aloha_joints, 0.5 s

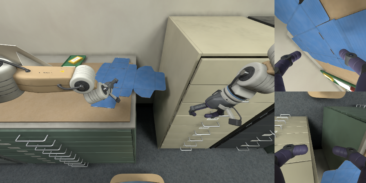R joints 117 53 -112 128 -66 8 75, 345 -264 146, 12 21 -97, 0 98 21, 42, tips 0 -30 130, 0 29 131. L joints 88 20 -104 98 -58 -52 122, 555 149 106, 77 -1 -64, -51 58 -63, 73, tips 0 45 146, 0 -45 145. Torso joints 602. Base. Head 0 46. Camera 98 -1 553, 69 0 -72, 0 -100 0
[1.536, 0.357, -1.816, 1.707, -1.013, -0.914, 2.127, 0.58, 0.000, 0.045, 0.146, 0.000, -0.045, 0.145, 2.035, 0.932, -1.961, 2.227, -1.158, 0.143, 1.313, 0.33, 0.000, -0.030, 0.130, 0.000, 0.029, 0.131, 0.602, 0.000, 0.000, 0.000, -0.001, 0.800]

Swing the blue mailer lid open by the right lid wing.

[1.370, 0.157, -1.713, 1.586, -1.037, -1.170, 2.377, 0.46, 0.000, 0.037, 0.137, 0.000, -0.036, 0.136, 2.035, 0.932, -1.961, 2.227, -1.157, 0.143, 1.313, 0.33, 0.000, -0.030, 0.130, 0.000, 0.029, 0.131, 0.602, 0.000, 0.000, 0.000, -0.004, 0.798]
